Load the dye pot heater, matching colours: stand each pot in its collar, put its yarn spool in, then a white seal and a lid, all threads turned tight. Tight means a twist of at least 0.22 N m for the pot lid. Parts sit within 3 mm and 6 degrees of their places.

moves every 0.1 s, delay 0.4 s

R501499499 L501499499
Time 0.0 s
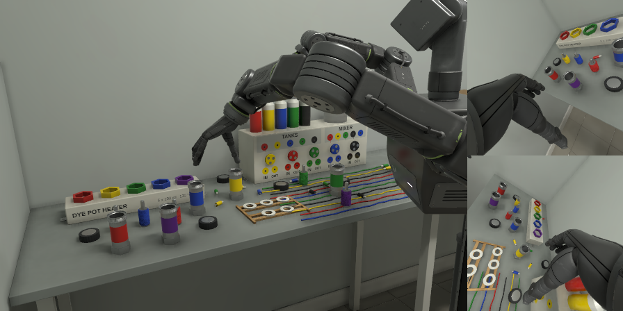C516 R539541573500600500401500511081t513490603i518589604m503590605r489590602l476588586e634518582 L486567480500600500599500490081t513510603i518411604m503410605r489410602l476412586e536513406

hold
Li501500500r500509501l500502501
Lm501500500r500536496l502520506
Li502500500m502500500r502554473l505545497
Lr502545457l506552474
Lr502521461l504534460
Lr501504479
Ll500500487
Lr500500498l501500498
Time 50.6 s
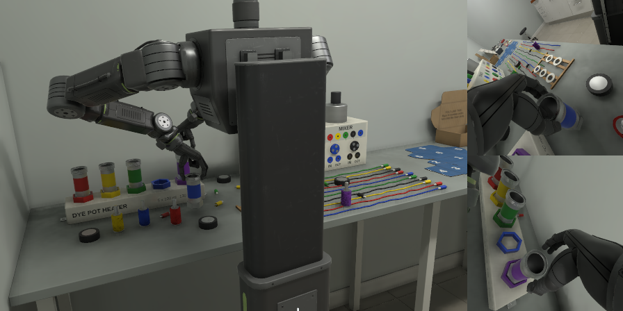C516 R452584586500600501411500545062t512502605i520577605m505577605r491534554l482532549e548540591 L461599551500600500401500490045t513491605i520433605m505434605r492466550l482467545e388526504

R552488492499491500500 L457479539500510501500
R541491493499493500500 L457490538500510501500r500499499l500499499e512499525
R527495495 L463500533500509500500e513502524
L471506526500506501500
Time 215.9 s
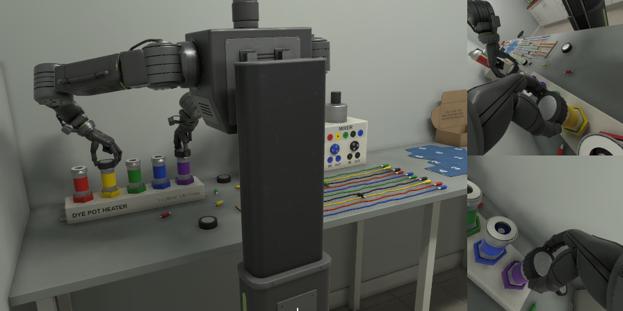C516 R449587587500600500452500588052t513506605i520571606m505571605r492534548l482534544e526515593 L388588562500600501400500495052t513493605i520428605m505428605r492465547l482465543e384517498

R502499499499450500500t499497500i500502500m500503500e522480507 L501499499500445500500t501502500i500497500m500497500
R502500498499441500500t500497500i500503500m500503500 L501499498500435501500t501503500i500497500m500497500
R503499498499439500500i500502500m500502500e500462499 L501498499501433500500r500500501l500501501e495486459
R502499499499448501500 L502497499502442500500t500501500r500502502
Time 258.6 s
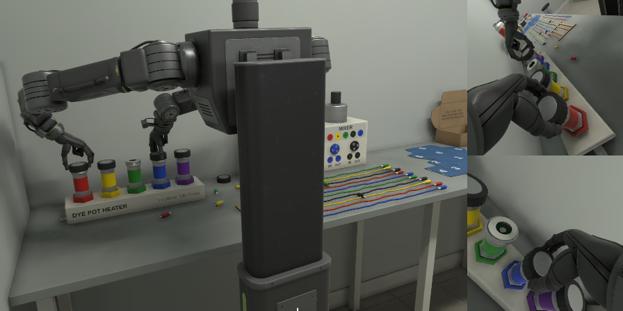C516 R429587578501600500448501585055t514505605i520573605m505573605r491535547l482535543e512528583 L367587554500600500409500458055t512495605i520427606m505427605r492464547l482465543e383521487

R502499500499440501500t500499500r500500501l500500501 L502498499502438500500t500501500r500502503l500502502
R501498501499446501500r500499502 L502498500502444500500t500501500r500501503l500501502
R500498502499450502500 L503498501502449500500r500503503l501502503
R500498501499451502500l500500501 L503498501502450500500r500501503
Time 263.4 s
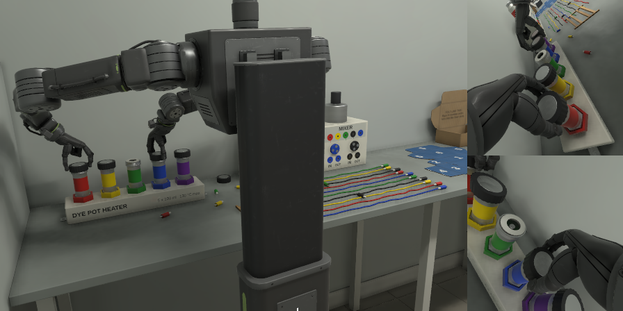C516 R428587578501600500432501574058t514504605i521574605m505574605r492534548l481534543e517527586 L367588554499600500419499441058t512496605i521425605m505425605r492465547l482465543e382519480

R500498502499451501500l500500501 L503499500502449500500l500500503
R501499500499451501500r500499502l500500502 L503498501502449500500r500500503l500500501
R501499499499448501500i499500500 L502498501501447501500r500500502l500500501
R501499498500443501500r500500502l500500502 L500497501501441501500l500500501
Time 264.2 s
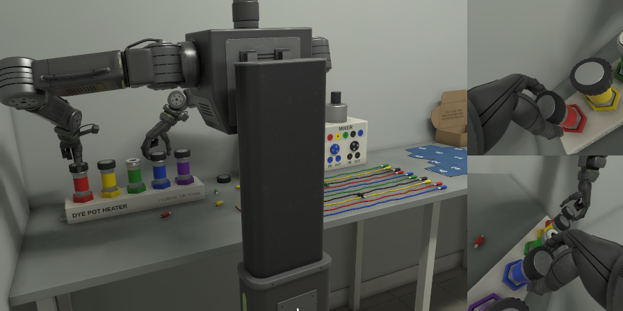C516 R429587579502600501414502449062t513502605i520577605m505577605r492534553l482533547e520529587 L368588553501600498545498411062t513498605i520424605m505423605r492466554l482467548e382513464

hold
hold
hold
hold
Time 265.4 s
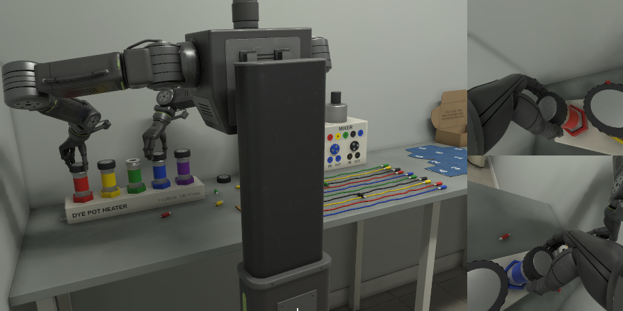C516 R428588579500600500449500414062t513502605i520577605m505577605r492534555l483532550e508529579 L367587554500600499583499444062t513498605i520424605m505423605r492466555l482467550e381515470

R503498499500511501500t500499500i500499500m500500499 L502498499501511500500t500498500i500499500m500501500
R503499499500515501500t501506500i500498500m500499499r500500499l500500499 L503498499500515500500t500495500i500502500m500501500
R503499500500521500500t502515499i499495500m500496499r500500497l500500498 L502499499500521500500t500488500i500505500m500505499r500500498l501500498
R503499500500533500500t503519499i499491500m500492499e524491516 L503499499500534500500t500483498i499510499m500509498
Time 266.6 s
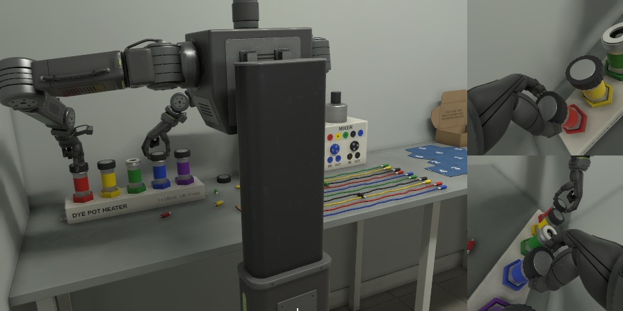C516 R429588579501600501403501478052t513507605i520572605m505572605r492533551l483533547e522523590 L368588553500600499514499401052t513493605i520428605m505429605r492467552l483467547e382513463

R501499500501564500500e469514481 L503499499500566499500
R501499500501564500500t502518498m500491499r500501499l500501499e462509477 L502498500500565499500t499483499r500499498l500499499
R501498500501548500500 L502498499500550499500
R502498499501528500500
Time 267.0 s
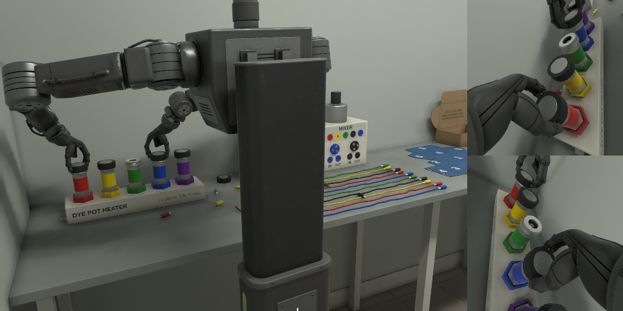C516 R429588578501600500408501539052t513507605i520572605m505572605r492533549l482533544e522525590 L367588554499600500452499412052t514493605i520428605m505429605r492467550l482467544e382515470

L503498498499511500500
Rr499501499l500501499
Lm500509499r500499499l500499500
hold
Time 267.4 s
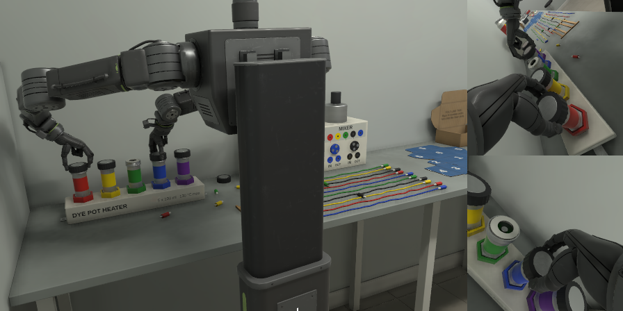C516 R429588579500600499451501587052t513507605i520571605m505571605r492534548l482534543e513529583 L367588554500600501408501462052t513494605i520429605m505429605r492466548l482466543e382519487

hold
hold
hold
L503498498
hold
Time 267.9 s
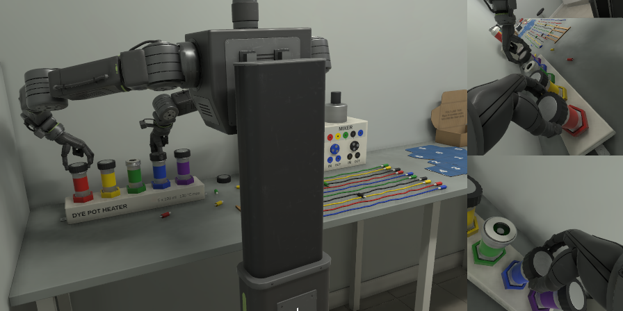C516 R429588578500600500455500589052t513507605i520571605m505571605r491535547l482535543e511529582 L367588554500600500406500466052t512494605i520429605m505429605r492465547l482465543e383520490

hold
L502498499
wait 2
R501498499500496500500t501511500i499493500m500495500r500501500 L502498499500496500500t500489499i500506500m500505499r500499500
R501499499500491500500t500502500i500499500m500499500r500501500 L502498499500491500500t500498500i500501500m500501500r500499500
R502499499500483500500t500499500i500501500m500501500r500499500 L502498498500483500500t500501500i500499500m500499500r500501500
R502499498500475500500t500499500i500502500m500502500r500499500 L502498498500475500500t501501500i500498500m500499500r500501500
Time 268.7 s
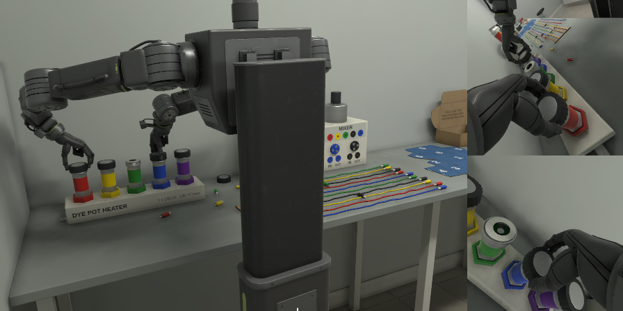C516 R429588578500600500455500589052t513507605i520571605m505571605r491535547l482535542e511529582 L367588554500600500406500466052t512494605i520429605m505429605r492465547l482465543e383520490

R502499498500461500500t499498500i500502500m500502500 L502498498500461500500t501502500i500498500m500498500
R502499499500448500500t500498500i500502500m500503500 L502499499500447501500t501502500i500497500m500498500e496488456
R502499499500439500500t500497500i500502500m500503500e529491516 L501499499500438501500m500498500
R503499500499437501500t500498500 L501498499501434501500t500500501
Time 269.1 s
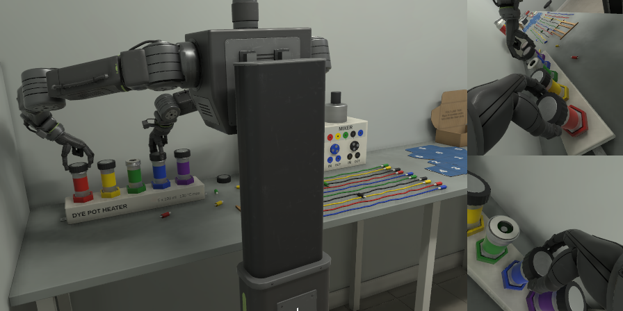C516 R429588579501600500445501583055t513505605i520573605m505573606r491535547l482535542e512529583 L367588554500600500411500455055t511496605i520428605m505428605r492465547l482465543e382519488

R502499500499441501500 L502498499502438500500t500499500
R501498501499446502500 L503498499502444500500t500499500
R500497501500450502500m500499500 L503498500502449500500
R500498500500451501500 L503498500502450500500
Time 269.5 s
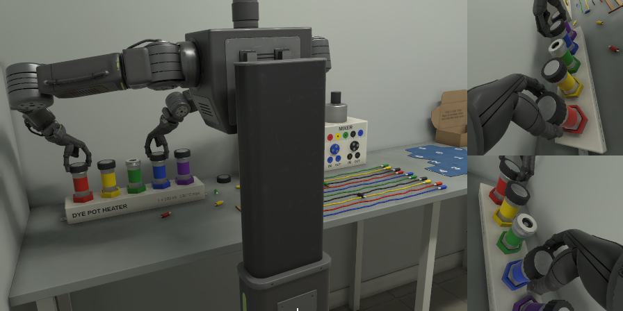C516 R429588578502600501408502538061t513503605i520576605m505576606r492535547l482535542e520526588 L367588553499600498452498413060t512498605i520425605m505425605r492465547l482465543e381516474

R501499500500450501500r500500501l500500501 L502498500502449500500
R501499499499446501500r500500503l500500502 L501498500502444501500m500502500
R501499499499442501500r500499503l500499503e453507472 L500498501501439501500e497503523
R501499497499452501500r500498503l500499502 L500497501501450501500
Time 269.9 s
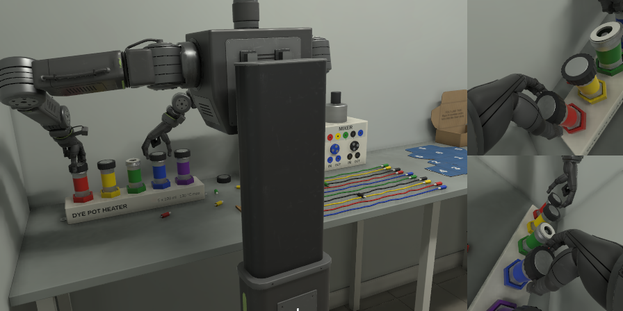C516 R429588578501600501403501476062t513502605i520577605m505577606r492535547l482535542e523524590 L368588553500600498515498401060t512497605i520424605m505424605r492465547l482465543e382513464

R501498497500470501500r500499502 L500497501501469501500
R502498498r500500502l500500502 Lm499502500
Rr500500502l500500501 L502499499500497501500i500499500m500498500r500500501l500500501
Rl501498503 Lt500501500r500501503l500502502
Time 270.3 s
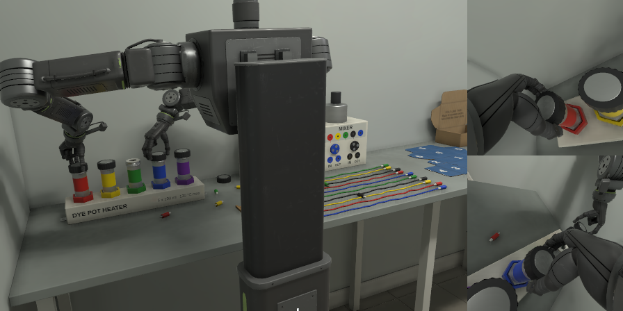C516 R429588579501600500435501424062t513502605i520577605m505576606r492534550l482535545e515530584 L368588553501600499572499430060t512497605i520424605m505424605r492465547l482465543e382514465

Rr500500502 L502499499
Rl501499502 Lr500501503l500501502
R501500499500501500500t500503500i500496500m500496500r500501503l500500502 L501499500500501500500t500498500i500505500m500504500r499500506l501501505
R501499499499504500500t500508500i500490500m500491500 L501500500500504500500t500492500i500510500m500510500
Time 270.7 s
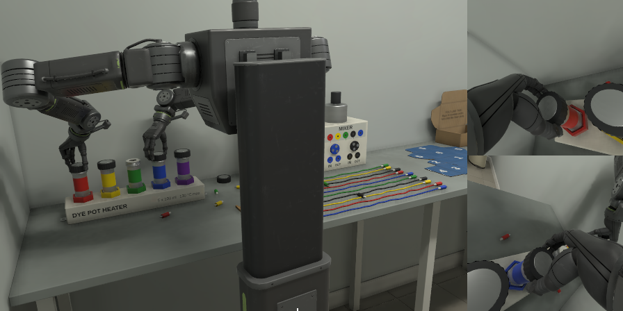C516 R429587578500600500450500414062t513502605i520577605m505576606r492533552l481534546e508529580 L367587554500600500583500444060t512497605i520424605m505425605r492465548l482465543e381514470

R501499499499508500500t500511500i500489500m500489500 L501500500500507500500t500490500i500511500m500511500
R502499500499510500500t499500500i500499500m500500499 L501500500500509500500t500497500i500501500m500500499
R503499500500512500500t500507500i499498500m500499499r500500499l500500499 L502499499500512500500t500494500i499502500m500501499
R502499500500516500500t501515500i499495500m500495499r500500497l501500498 L502499499500516500500t501486499i499506500m500505499r500500497l500500498
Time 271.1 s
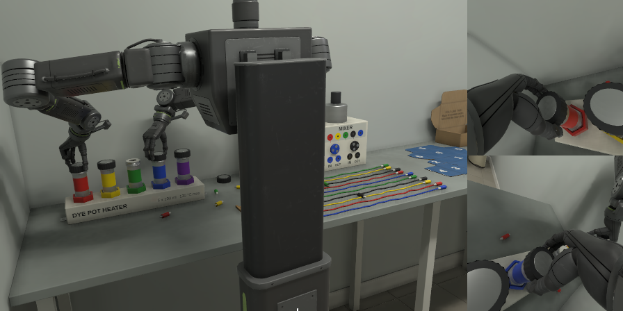C516 R428588578500600500449500414059t513503605i520575605m505575606r492533555l482533549e508529580 L367587554500600500582500443059t512497605i520426605m505425605r492467553l482467548e381514470

R502499500501523500500t502518499i499492500m500492499 L501499499500523500500t501482499i499509500m500509499l501500498
R502499499501536500500i499491500m500491499l501501498e527491518 L501500499500537500500
R502499500501547500500t502517498i499489499m500490498r500500498l501500498 L502500499500548500500t500482498i499512499m500510498r500500498l501500498
R502499499500551501500r500500498 L502500499500553500500m500510499r500500498
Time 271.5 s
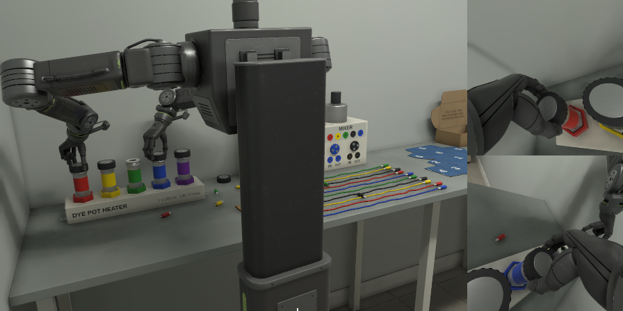C516 R428588578500600500440500420054t512506605i520572605m505573605r492534555l482533549e511530581 L367587554500600500575500434054t513495605i520428605m505427605r491466555l482467550e382514468

R502499499499550502500r500500498l500500498e514477512 L501500499501551500500r500500498l500500498
R502500498499548501500e511492506 L500500499501549500500r500500498l500500498
R502500498499550501500m500491499r500500498l500500498e504509500 L500500499501551500500
R501499498500554501500 L501499500500555500500r500499498l500499498
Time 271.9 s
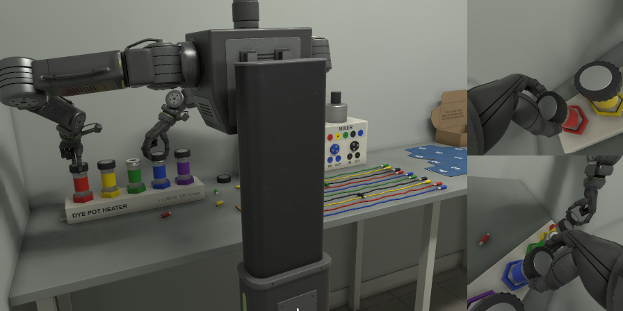C516 R428588579501600501412502453052t513507605i521572605m505572605r492534552l483533547e519527587 L368588554500600499541499409052t513493605i520428605m505428605r491466552l483467547e382513464

R501499500500559501500 L502499500501560499500
R500499500500562501500r500501498l500501499e478514486 L502500500501564499500e500512549
R500499500500564500500e468510481 L502500500500567499500t499482498r500499498l500499499
R501499500501563500500e460505477 L502499500500565499500
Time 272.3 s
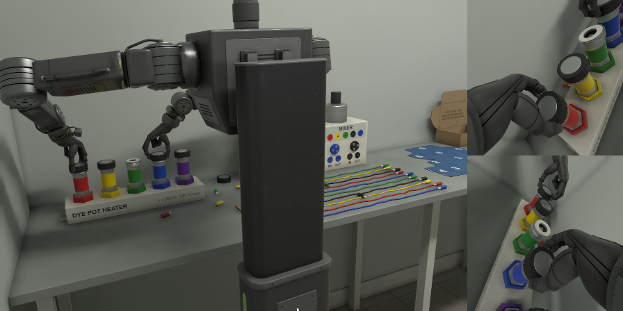C516 R429588578501600500400501508052t512507605i521572605m505572605r492534550l482533545e523523590 L367588554499600499483499401052t513493605i520428605m505428605r492466550l482467545e382513465

R501499499501547500500 L503499499500548499500
R502499499502527500500t503518499i498490500r500501499l500501499 L503499499
L503499499499510500500
hold
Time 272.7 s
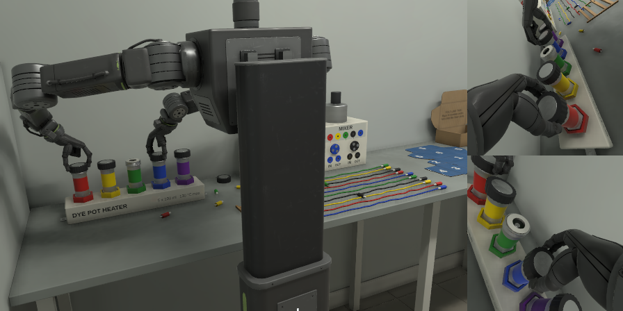C516 R428588579500600499429501571052t512507605i521571605m505571605r492534548l482534544e518528587 L367588554499600500422500438052t513493605i520428605m505428605r492465548l482466543e381517479

L502499499
hold
R501499499500498500500t501510500i499495500m500495500 L502499499500498500500t499490499i500506500m500505499r500499500
R501499499500495500500t500501500i500499500m500499500 L502499499500494500500t500499500i500501500m500501500r500500499
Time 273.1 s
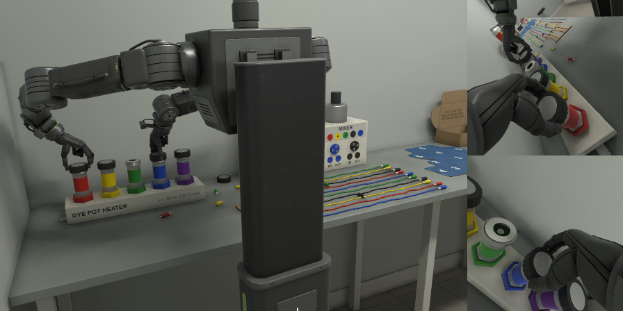C516 R428588579499600500456499590052t513506605i520571605m505571605r492535548l482535543e511529582 L367588554500600501406501466052t513493605i520428605m505429605r492465547l482466543e383519490

R501499499500489500500t500499500i500501500m500501500 L502499499500488500500t500501500i500499500m500499500r500501500
R502499499500481500500t500499500i500502500m500502500 L501499499500481500500t500501500i500498500m500498500r500501500
R502499499500470500500t500498500i500502500m500502500 L501499499500470500500t501501500i500498500m500498500
R502499499500455500500t499498500i500502500m500503500e527499515 L501499499500455500500t501502500i500497500m500498500
R502499499500444500500i500502500 L502499499500442500500t500503500i499497500m500497500
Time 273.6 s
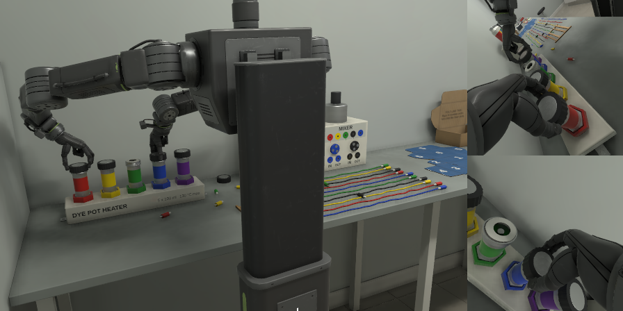C516 R428588579500600500455500589053t514506605i520572606m505571606r492535547l482535543e511529582 L367588554500600500406500466053t512494604i520428605m505428605r492465547l482466543e383519490

R502499499499437500500m500503500r500500501l500499502 L502498498500435501500t500502500m500498500
R502499500499438501500r500499503l500498505 L502498498501436501500i500499500r500500502l500500502
R501498501499443501500i500501500l500499504 L502497499502442500500r500500504l500501503
R501498502499449502500r500498503 L503498501502447500500r500501504
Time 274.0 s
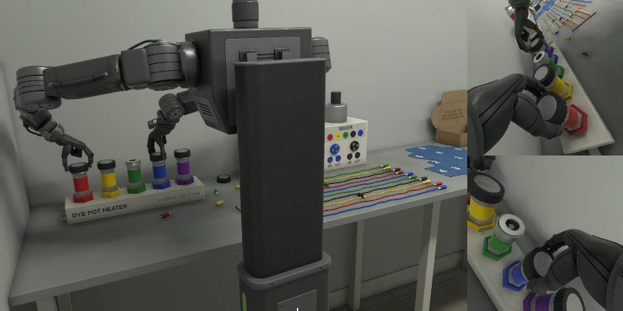C516 R428588578501600500429500570058t514503605i520574606m505574606r492535547l482535543e516528586 L367588554500600500422500437058t513496604i520425605m505426605r492465547l482466543e382518481

R500498502500452502500r500499504l500500501 L503498501502451499500l501502503
R500499501499453501500l500500501 L503498501501451500500r500500502
R501499499500451501500l500500501 L502498501501450500500r500500502l501501502
R501499498499446501500r500500502l501499503 L501498501501445501500
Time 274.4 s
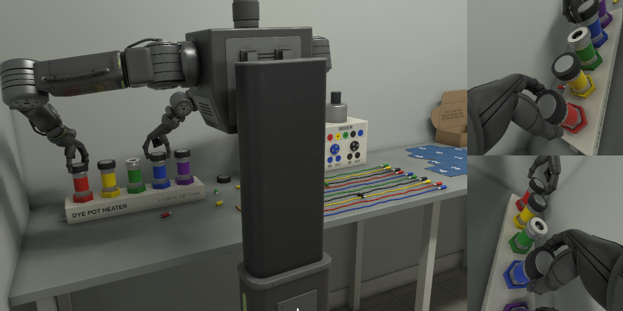C516 R429588578502600500400502507061t513503605i520576606m505577606r492534550l482533546e523525590 L367588553499600498484498401062t513498604i520423605m505423605r492466549l482466544e382514467

R502499498500443501500e453504472 L500497501502441502500r500500502l500500501
R501499498499456501500 L500497501502454502500l500500501
R501498498500474501500 L500498500501473502500r500500502
Ll500500501
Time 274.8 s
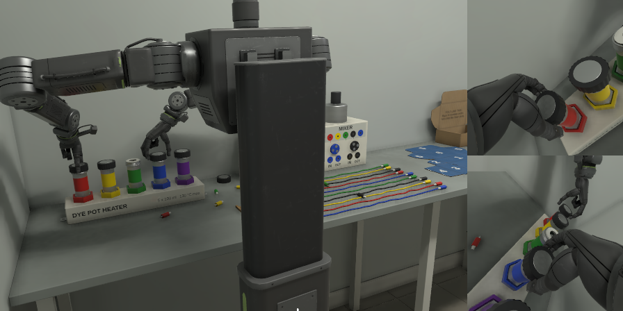C516 R428588579501600500412501453062t513502605i520576606m505577606r492533554l482533548e520529588 L368588553501600498540498408062t513498604i520423605m505423605r492466552l482468547e382513464

hold
L502499499500500500500l500499501
hold
hold
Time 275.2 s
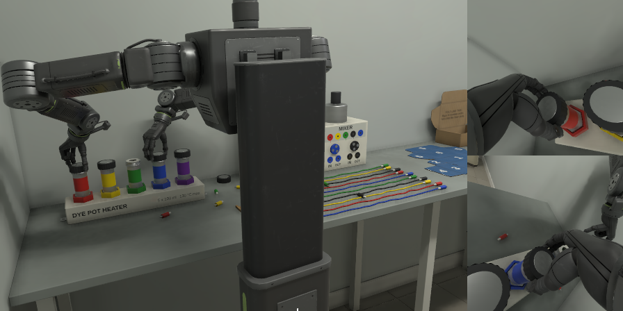C516 R428588579500600499447499415062t513502605i520576606m505577606r492533555l482532550e508530580 L367588554500600500582500442062t513498604i520423605m505423605r492466554l482468549e382515469

hold
hold
hold
R503499499
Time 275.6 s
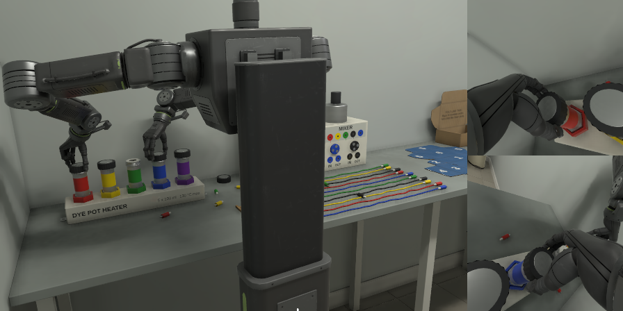C516 R429588578500600500449500414062t513502605i520576606m505577606r492533555l482532550e508529579 L367588554500600500583500444062t513498604i520423605m505423605r492466555l482467550e382515470

hold
hold
R502499499 L501500500
hold
